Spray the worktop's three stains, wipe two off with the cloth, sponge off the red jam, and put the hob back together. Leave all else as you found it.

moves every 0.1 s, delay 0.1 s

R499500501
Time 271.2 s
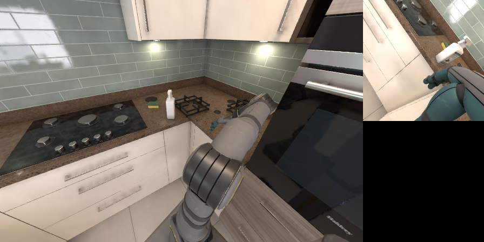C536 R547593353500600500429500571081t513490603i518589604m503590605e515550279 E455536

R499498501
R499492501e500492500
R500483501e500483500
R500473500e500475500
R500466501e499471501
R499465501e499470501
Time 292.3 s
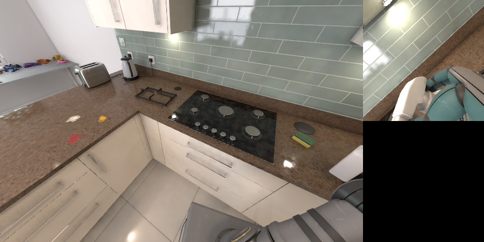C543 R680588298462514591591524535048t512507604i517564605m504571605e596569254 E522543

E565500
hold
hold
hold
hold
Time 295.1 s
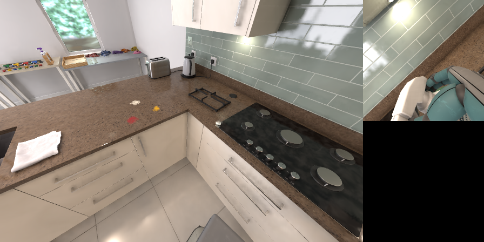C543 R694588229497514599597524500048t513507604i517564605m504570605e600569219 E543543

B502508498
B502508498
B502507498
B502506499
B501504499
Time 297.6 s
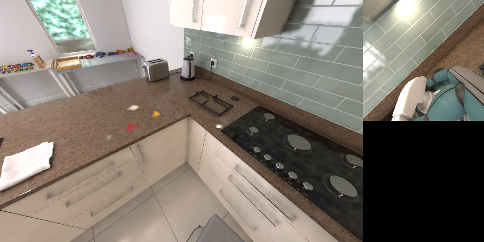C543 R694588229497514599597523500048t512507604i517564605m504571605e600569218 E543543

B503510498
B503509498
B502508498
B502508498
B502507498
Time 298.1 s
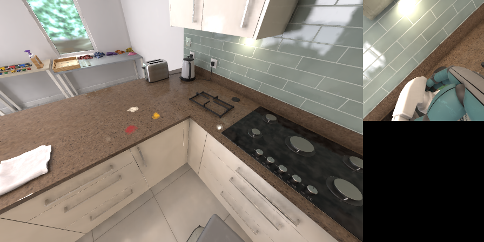C543 R694588229497515599597524500048t512507604i517564605m504571605e600569218 E543543

B502506498
B501504499
B501504499
hold
hold
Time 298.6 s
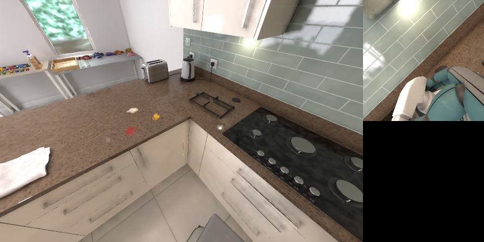C543 R694588230497514599597524500048t512507604i517564605m504571605e600569219 E543543

B500501500
hold
B501502499
B501504499
B502505499
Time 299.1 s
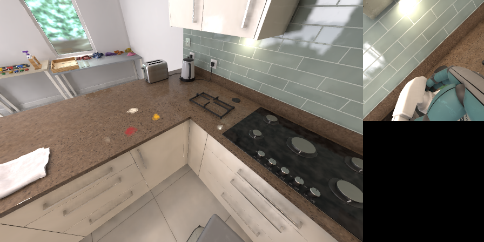C543 R694588230497514599597524500048t512507604i517564605m504571605e600569219 E543543

B502506499
B502507498
B502508498
B502508498
B503509498
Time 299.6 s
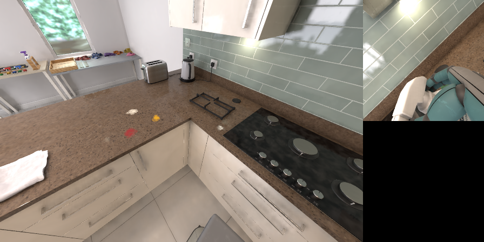C543 R694588230497514599597523500047t512507604i517564605m504571605e600569218 E543543

B503510497
B503511497
B503511497
B503511498
B503510497
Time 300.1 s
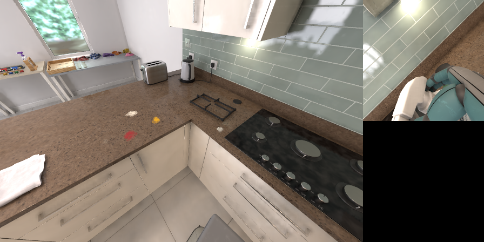C543 R694588230497514599597524500048t512507604i517564605m504571605e600569218 E543543

B503510497
B503510497
B503510498
B502510498
B502509498
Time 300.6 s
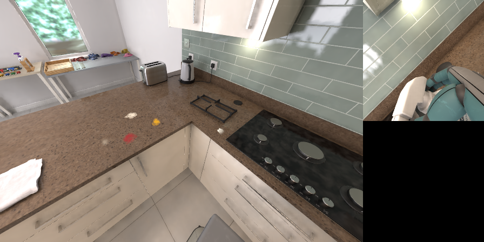C543 R694588229497514599597524500047t512507604i517564605m504571605e600569218 E543543

B502508498
B502507498
B502506498
B502505499
B501504499
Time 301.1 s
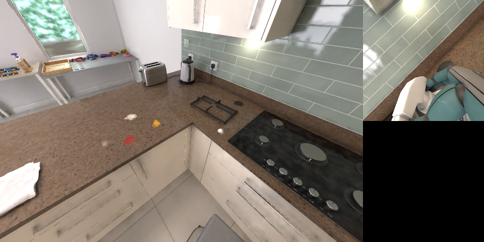C543 R694588229497514599597523500047t512507604i517564605m504571605e600569218 E543543

B501503499
hold
hold
B500501500
B500502500
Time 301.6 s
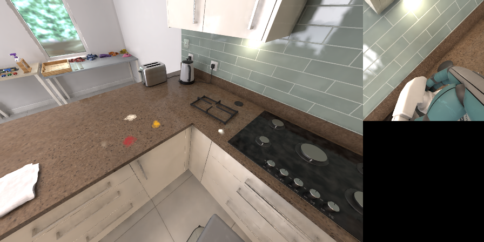C543 R694588230497514599597524500047t512507604i517564605m504571605e600569219 E543543

B501503499
B501504499
B502506499
B502507498
B502508498
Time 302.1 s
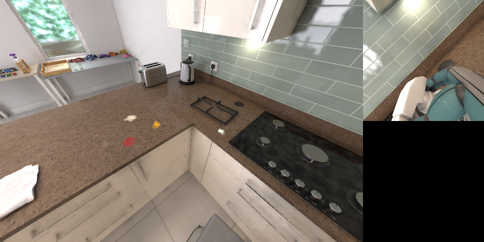C543 R694588230497514599597524500047t512507604i517564605m504571605e600569218 E543543

B502508498
B503509498
B503510497
B503510497
B503510497
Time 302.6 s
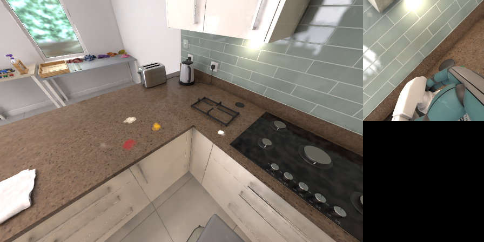C543 R693588229497514599597524500047t512507604i517564605m504571605e600569218 E543543

B503510498
B503511498
B503511497
B503511497
B503510497
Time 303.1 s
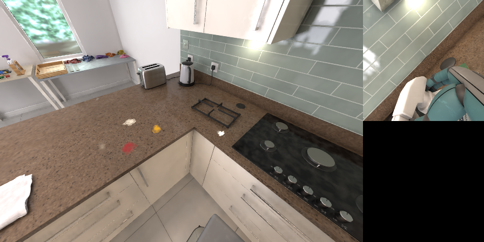C543 R694588229497514599597524500047t512507604i517564605m504571605e600569218 E543543

B503510498
B502509498
B502508498
B502507498
B502507498
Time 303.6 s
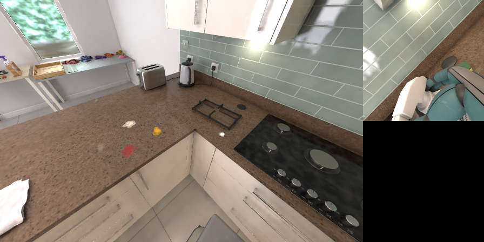C543 R694588230497514599597523500047t512507604i517564605m504571605e600569218 E543543

B502506499
B501505499
B501503499
B501502499
hold
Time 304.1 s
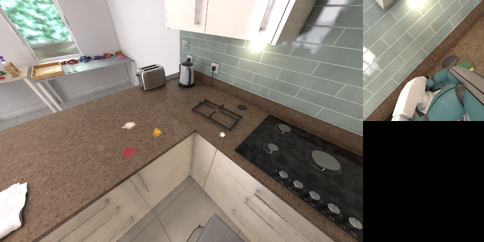C543 R694588230497514599597523500047t512508604i517564605m504571605e600569218 E543543

hold
B500501500
B500503499
B501504499
B501505499
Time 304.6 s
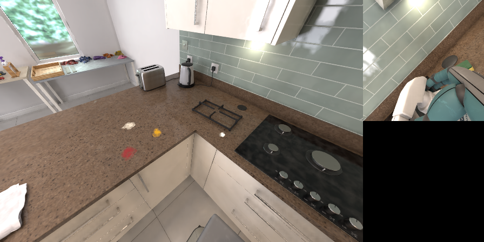C543 R694588230497514599597524500047t512508604i517564605m504571605e600569219 E543543

B502506499
B502507498
B502508498
B502509498
B503509498
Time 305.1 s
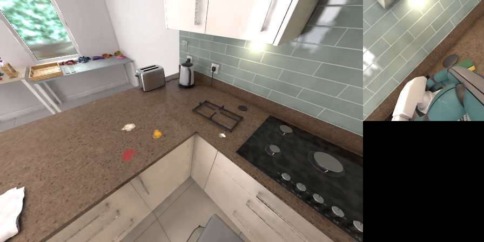C543 R694588230497514599597524500047t512508604i517564605m504571605e600569218 E543543

B503510497
B503510497
B503511497
B503511498
B503511497
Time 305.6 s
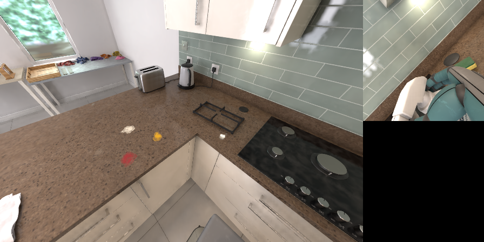C543 R694588230497514599597524500047t512508604i517564605m504571605e600569219 E543543

B503510497
B503510497
B503510498
B503510498
B503509498
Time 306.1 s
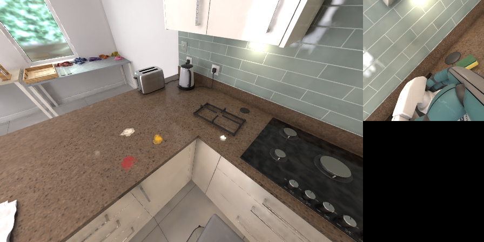C543 R694588229497514599597524500047t512508604i517564605m504571605e600569219 E543543

B502508498
B502507498
B502506498
B502505499
B501504499
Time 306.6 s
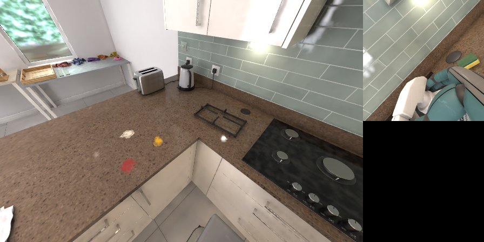C543 R694588229497514599597524500047t512508604i517564605m504571605e600569218 E543543

B500503499
B500502499
hold
B501501500
B501502500
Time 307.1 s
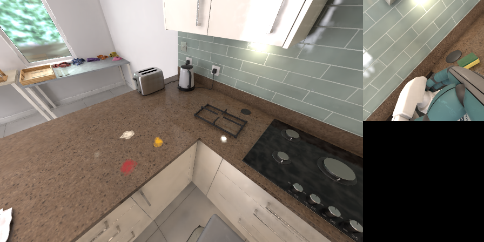C543 R694588229497514599597524500047t512508604i517564605m504571605e600569219 E543543

B501503499
B501504499
B501505499
B502507499
B502508498
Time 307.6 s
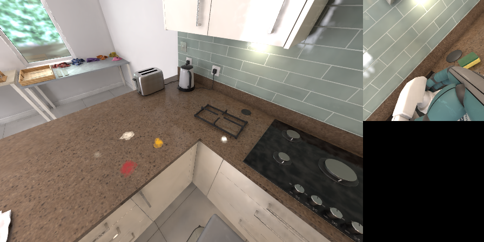C543 R694588230497514599597524500047t512508604i517564605m504571605e600569218 E543543

B502508498
B502508498
B503509497
B503510497
B503511497
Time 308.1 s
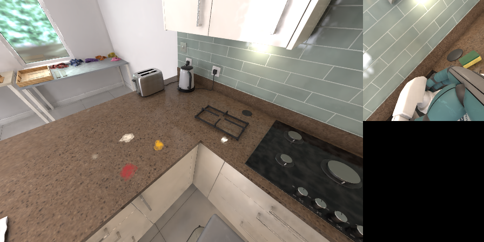C543 R694588230497514599597524500047t512508604i517564605m504571605e600569218 E543543

B503511498
B503511497
B503511497
B503510497
B503510498
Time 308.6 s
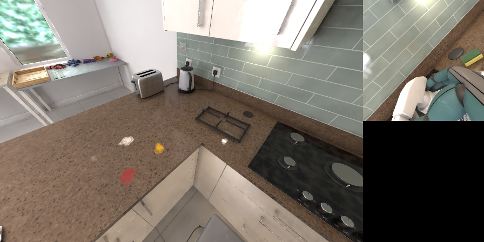C543 R694588230497514599597524500047t512508604i517564605m504571605e600569218 E543543

B503510498
B503509498
B502508498
B502508498
B502507498
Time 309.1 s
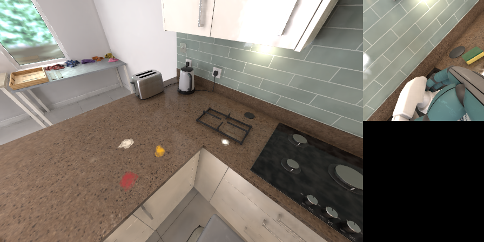C543 R693588230497514599597524500047t512508604i517564605m504571605e600569218 E543543

B502506498
B501504499
B501503499
B501502499
hold
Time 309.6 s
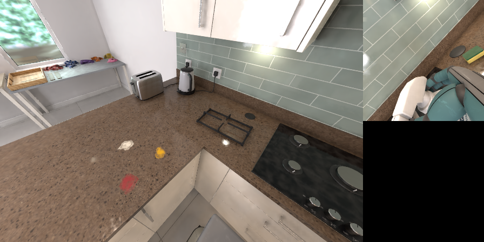C543 R694588230497514599597524500047t512508604i517564605m504571605e600569219 E543543

B500501500
B500502500
B501503500
B501504499
B501505499
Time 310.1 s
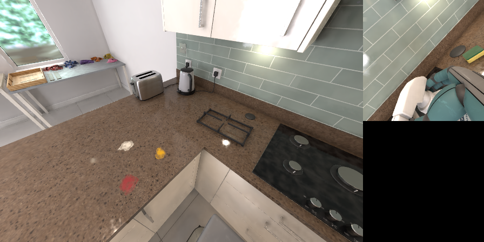C543 R694588229497514599597524500047t512508604i517564605m504571605e600569218 E543543

B502506498
B502508498
B502509498
B502509498
B503509497
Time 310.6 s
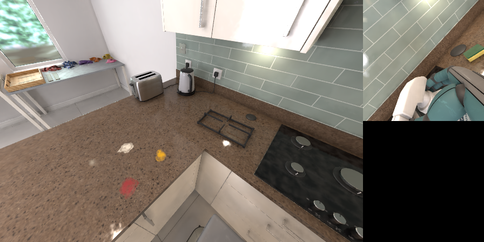C543 R694588230497514599597523500047t512508604i517564605m504571605e600569218 E543543

B503510497
B503511497
B503511498
B503511498
B503510498
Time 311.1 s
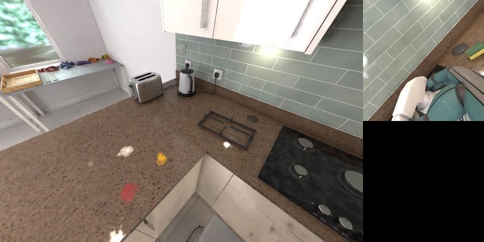C543 R694588229497514599597523500047t512508604i517564605m504571605e600569218 E543543

B503510497
B503509497
B503509497
B502508498
B502508498
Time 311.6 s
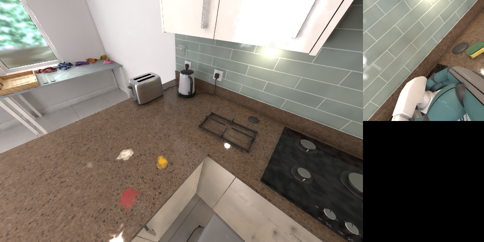C543 R694588229497514599597524500047t512508604i517564605m504571605e600569218 E543543

B502506499
B502505499
B501504499
hold
hold
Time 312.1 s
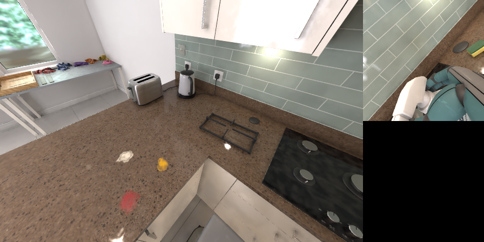C543 R694588230497514599597524500047t512508604i517564605m504571605e600569218 E543543

hold
hold
hold
R490499509494495500500
R481499518489489501500
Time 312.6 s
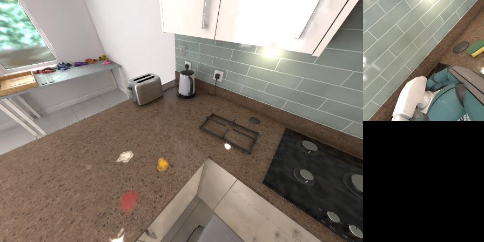C543 R693588230497515599597524500047t512508604i517564605m504571605e600569219 E543543

R473499526484484501500
R469498529482481502500t502510500i501496499
R468499529481480501500
R467498528481479501500
R467499527481479500500m499495499
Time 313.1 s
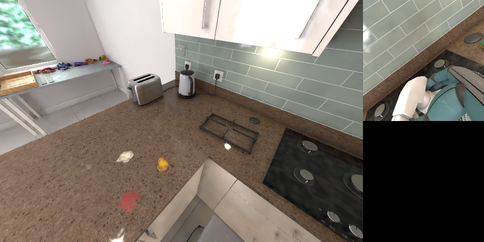C543 R683588239476534591595527515047t512508604i517564605m504571606e597566222 E543543

R467499526482479500500
R466499524482478500500t501509500
R466499523483478500500
R466499521483477499500
R466500521484477499500
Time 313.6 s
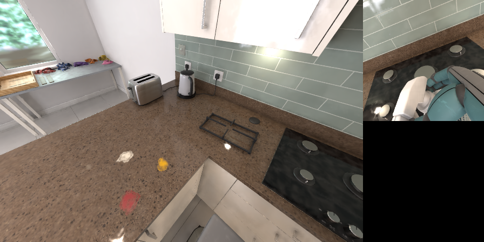C543 R668589248451554568587533536048t511508605i517564605m504571606e593562227 E543543

R466499519485477499500
R467500518485477499500
R467500517485476499500
R468500516486476498500
R468500515486475499500e491497515
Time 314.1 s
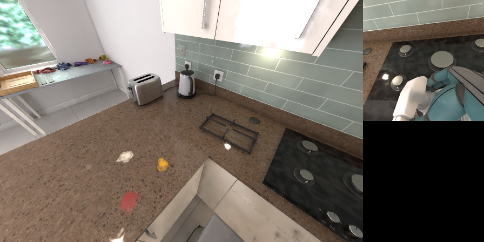C543 R656590254436564542575540553048t511508605i517564605m504571606e590560231 E543543

R468500514487475499500t503509500e490496515
R469500513487475498500e489496515
R469500512487475498500
R470500511487475498500
R471501510488475499500t504509500
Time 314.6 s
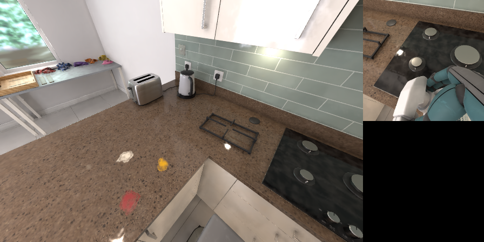C543 R643591257429570509556549567048t511508605i518564605m504572606e586559236 E543543

R472500509488475499500
R472501509489475499500
R473501508489475498500
R474501507489475498500
R475501507489474498500t505509500
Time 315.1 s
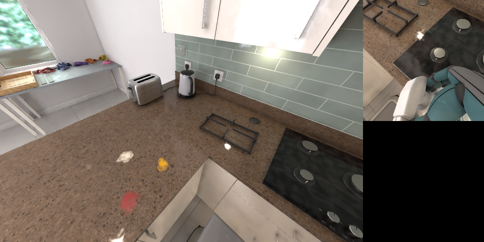C543 R632592260432569475533559574047t511508605i518564605m504572606e581557240 E543543

R476501507489474499500
R476501506490474499500
R477501506490474499500
R478501505490475499500
R479501505490475499500
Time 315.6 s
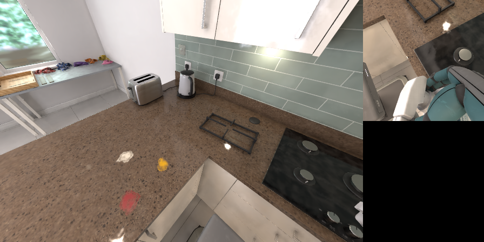C543 R624593261447565445508568573047t511508605i518564605m504572606e576555242 E543543

R480502505490474499500t506509499m499493498
R481502505490474500500
R482502505490474500500
R482502505491474500500
R483501505491474500500
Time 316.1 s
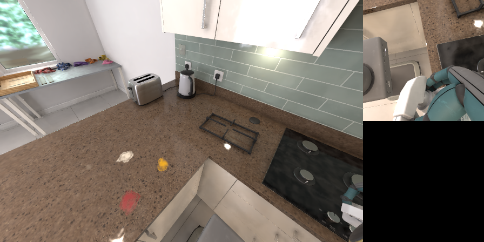C543 R617593262469555423484577562047t511508604i518564605m504572605e571553243 E543543

R484502505491474500500
R485502506491475500500
R485502506491475500500
R486502506490475500500
R486502506490474500500
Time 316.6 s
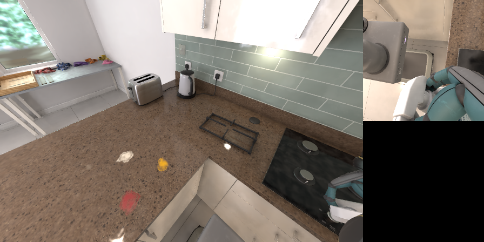C543 R611594263497545411465583543047t511508604i518564605m504572605e566552244 E543543

R487502506490474500500
R488502507491474500500
R488502507491475500500
R489502508491475500500
R489502509490475500500
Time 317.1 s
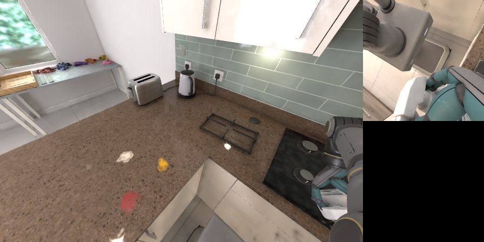C543 R607595266527533410453587518047t511508604i518564605m504572605e562551244 E543543

R490502509490475500500
R490502510490475500500
R490502510490475500500
R490502511489475500500
R490502512489476500500
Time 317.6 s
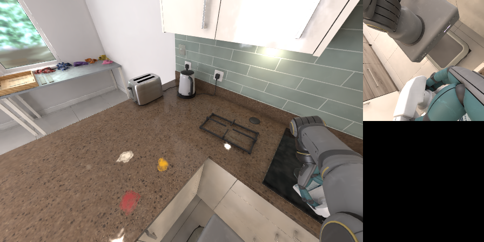C543 R604596270556521420451587489047t511508604i518564605m504572605e559551244 E543543

R490502512489476500500
R490502513489476500500t507509500i499496500
R491502514489476500500
R490502515489476500500
R490502515488476500500
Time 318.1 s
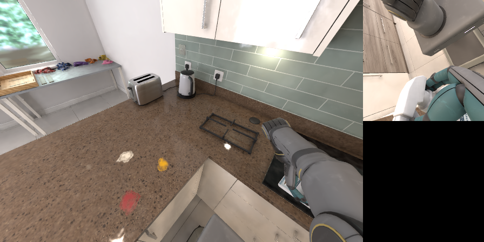C543 R601597276580510441460582458047t512509605i517564605m504572605e555551244 E543543

R490502516488476500500
R490502517488476499500
R490502518488476499500
R489502518487476499500
R488502519487476498500
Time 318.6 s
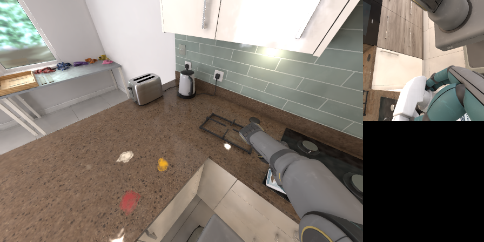C543 R598597283594502466475574437047t512509605i517564605m504572605e553551245 E543543

R488502519487476498500
R487502520487476498500
R487502521487477497500
R486501522487477497500
R486501522486477496500
